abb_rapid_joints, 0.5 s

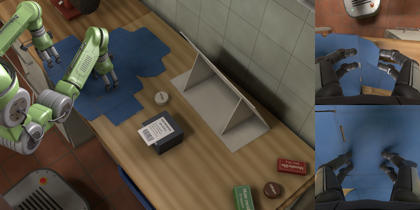R joints -17 0 57 47 48 -132 -15, 526 -59 24, 1 0 -100, 17 99 0, 67, tips 19 -43 145, 18 40 144, -18 39 144, -18 -46 145. L joints 4 -36 88 54 64 -138 -48, 432 175 49, -3 -20 -98, 16 96 -21, 46, tips 18 32 130, 18 -30 131, -18 -30 131, -18 32 131. Torso joints 753. Base. Camera -92 -913 1298, 43 39 -82, 67 -75 0
T_ROB_R: MoveAbsJ [-17.2,0.3,57.4,47.2,48.3,-132.1,-14.9], vmax, fine, tool0;
T_ROB_R: g_MoveTo 67.4;
T_ROB_R: Set_thumb [18.7,-43.3,145.2];
T_ROB_R: Set_index [18.4,40.2,144.0];
T_ROB_R: Set_middle [-18.4,39.2,144.3];
T_ROB_R: Set_ring [-18.4,-46.0,145.3];
T_ROB_L: MoveAbsJ [4.3,-35.6,87.7,53.5,64.5,-137.7,-48.0], vmax, fine, tool0;
T_ROB_L: g_MoveTo 46.1;
T_ROB_L: Set_thumb [18.4,31.7,130.3];
T_ROB_L: Set_index [18.4,-30.4,130.7];
T_ROB_L: Set_middle [-18.4,-30.4,130.7];
T_ROB_L: Set_ring [-18.4,32.2,130.6];
Set_torso [753.2];
Set_base [0.0,0.0,0.0];

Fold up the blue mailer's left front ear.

T_ROB_R: MoveAbsJ [-17.1,0.2,56.7,46.8,47.5,-130.6,-15.8], vmax, fine, tool0;
T_ROB_R: g_MoveTo 67.9;
T_ROB_R: Set_thumb [18.3,-42.3,145.7];
T_ROB_R: Set_index [18.4,41.1,144.2];
T_ROB_R: Set_middle [-18.4,42.0,145.4];
T_ROB_R: Set_ring [-18.4,-42.1,145.2];
T_ROB_L: MoveAbsJ [8.2,-30.9,79.9,53.5,61.9,-134.2,-55.0], vmax, fine, tool0;
T_ROB_L: g_MoveTo 44.6;
T_ROB_L: Set_thumb [18.4,30.2,130.2];
T_ROB_L: Set_index [18.4,-30.7,130.8];
T_ROB_L: Set_middle [-18.4,-30.7,130.8];
T_ROB_L: Set_ring [-18.4,30.6,130.1];
Set_base [0.0,-0.1,0.0];
